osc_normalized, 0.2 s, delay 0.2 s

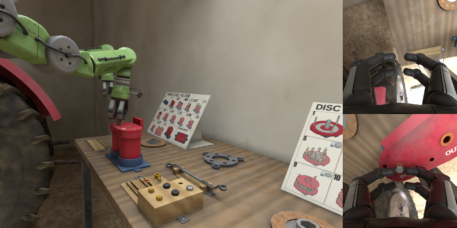R 463 91 960, -12 8 -99, -55 -84 0, 18, tips 18 -17 131, 18 17 131, -18 16 130, -18 -17 130. L 529 458 1032, 0 0 -100, -24 -97 0, 15, tips 19 15 131, 18 -16 131, -18 -15 131, -18 16 131. Base. Camera 195 -734 1109, 54 83 -14, 84 -54 2

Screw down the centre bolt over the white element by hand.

[0.010, -0.050, 0.000, -0.001, 0.002, 0.715, 0.71, 0.000, 0.000, 0.000, 0.000, 0.000, 0.000, 0.000, 0.000, 0.000, 0.000, 0.000, 0.000, 0.000, 0.000, 0.000, 0.000, 0.000, 0.000, 0.76, 0.000, 0.000, 0.000, 0.000, 0.000, 0.000, 0.000, 0.000, 0.000, 0.000, 0.000, 0.000, 0.000, 0.000, 0.000]
